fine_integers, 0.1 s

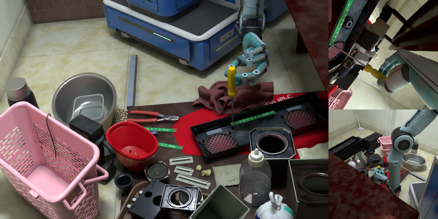R 497 532 228, 100 -5 1, 5 100 -3, 16, tips 17 39 147, 28 73 149, 8 73 149, -12 51 66, -26 49 61. Camera 1322 1165 1002, -50 -58 -65, -70 71 -10
49689,53214,22757,199,15588,-657,1642,1720,3915,14745,2818,7348,14936,762,7326,14910,-1194,5150,6633,-2616,4943,6096

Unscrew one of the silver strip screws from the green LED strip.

49747,52941,22427,-1727,15558,1110,162,2221,6956,13533,2571,5614,14318,692,5967,14278,-1210,5178,6601,-2531,4861,6174
